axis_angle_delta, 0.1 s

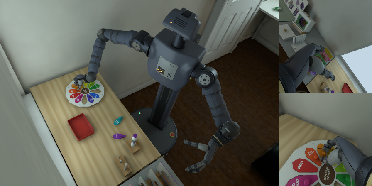R 338 -563 36, 27 -14 -95, -40 -92 2, 23, tips 15 28 125, 24 66 125, 6 66 125, -10 41 66, -22 39 59. L 520 348 447, 42 -79 -45, -73 -59 35, 96, tips 15 12 123, 21 -106 124, 4 -106 125, -13 -107 122, -28 -104 102. Base. Camera 992 291 1317, -56 -28 -78, -57 81 12

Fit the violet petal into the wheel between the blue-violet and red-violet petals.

right position: 0.0 0.0 1.0; gripper: 2.3; thumb: 0.0 0.0 0.0; index: 0.0 0.0 0.0; middle: 0.0 0.0 0.0; ring: 0.0 -0.1 0.0; little: 0.1 0.0 0.1
left position: 0.0 0.0 0.0
